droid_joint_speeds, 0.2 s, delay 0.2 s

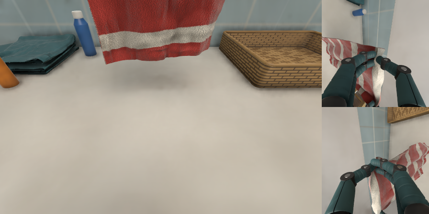R joints 124 60 -60 110 75 -97 -106, 485 -101 551, 82 0 -57, -57 -1 -82, 0, tips 0 -7 143, 12 -2 141, -12 7 144. L joints 121 61 -57 111 -105 100 74, 477 112 549, 82 1 -58, 58 0 82, 0, tips 0 8 144, 12 -6 145, -12 -7 145. Torso joints 482. Base. Head 0 42. Camera 192 0 244, 74 0 -67, 0 -100 0

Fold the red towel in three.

[-0.02, -0.01, -0.01, -0.02, -0.02, 0.02, -0.01, 1.00, 0.000, 0.000, 0.000, 0.000, 0.000, 0.000, 0.000, 0.000, 0.000, -0.02, -0.01, -0.01, -0.02, -0.03, -0.02, -0.02, 1.00, 0.000, 0.000, 0.000, 0.000, 0.000, 0.000, 0.000, 0.000, 0.000, 0.000, 0.000, 0.000, 0.00, 0.00, 0.00]
